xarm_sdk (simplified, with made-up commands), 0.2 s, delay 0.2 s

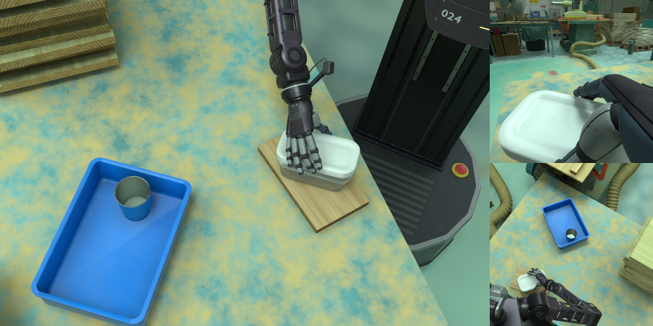R 294 -156 644, 8 71 -70, 98 8 19, 81, tips 9 -11 102, 18 95 102, 2 97 105, -13 114 89, -32 105 70. Camera 993 -64 1719, -47 -18 -86, -43 90 5
arm.set_servo_cartesian([294.3, -156.4, 643.6, 165.0, -43.2, 105.1])
arm.set_gripper_position(850)
arm.move_thumb(8.9, -10.7, 101.9)
arm.move_index(18.2, 94.8, 101.9)
arm.move_middle(1.7, 96.7, 105.4)
arm.move_ring(-13.4, 114.3, 88.7)
arm.move_little(-31.6, 104.9, 69.9)

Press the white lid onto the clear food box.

arm.set_servo_cartesian([294.9, -149.4, 636.7, 165.5, -38.2, 105.0])
arm.set_gripper_position(833)
arm.move_thumb(8.6, -3.1, 104.1)
arm.move_index(17.8, 93.9, 102.6)
arm.move_middle(2.3, 90.3, 107.3)
arm.move_ring(-13.4, 114.4, 88.6)
arm.move_little(-31.9, 104.9, 69.9)
